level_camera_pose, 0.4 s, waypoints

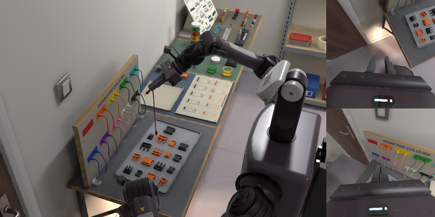R -46 871 1225, -78 61 -16, -20 0 98, 2. L -122 1084 785, -31 88 37, 76 0 65, 24. Base. Camera 1276, 0 63 78, 100 0 0
R489718556422561484480500598002 L469771446469588537576500565024 B500500500

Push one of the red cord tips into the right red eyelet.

R489718557422561484480500598000 L470771447469588536576500565024 B500501500
